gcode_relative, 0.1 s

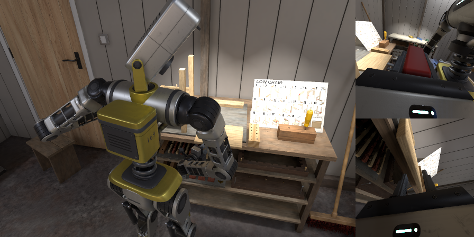R 411 -103 783, 98 -21 0, 0 0 100, 38. L 208 149 1057, 16 -99 3, -99 -16 0, 42. Base. Camera -560 -461 1620, 74 41 -53, 46 -89 -4

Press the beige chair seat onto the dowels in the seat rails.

T2 G91 G1 X0.0 Y0.0 Z0.0 A0.0 B0.0 C0.0 S31.8
